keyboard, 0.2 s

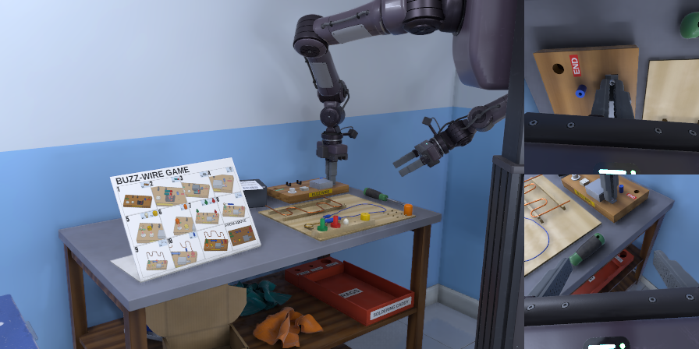R 439 371 1649, -84 54 7, 9 0 100, 110. L 223 415 1673, 0 100 -1, 45 -1 -89, 6. Base. Camera 459, 0 23 97, 100 0 0

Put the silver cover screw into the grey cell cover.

L> a1 w3 e24 x6
